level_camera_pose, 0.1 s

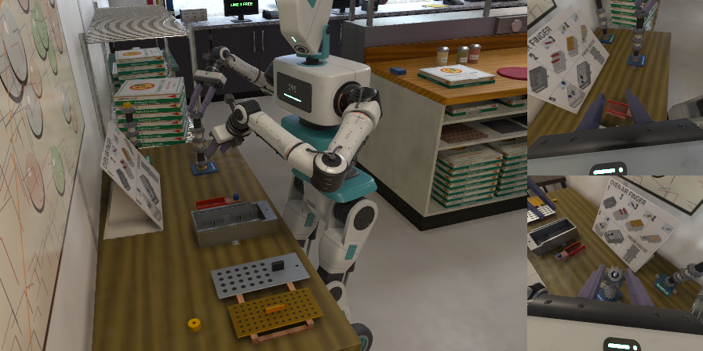R -285 549 1641, -38 71 -60, -84 1 55, 50. L -176 582 1305, -46 71 54, 76 0 65, 50. Base. Camera 818, -1 46 89, 100 3 0
R429637660462571440416501555050 L456646576454571554576500565050 B500500500

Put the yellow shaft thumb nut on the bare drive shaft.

R430637662
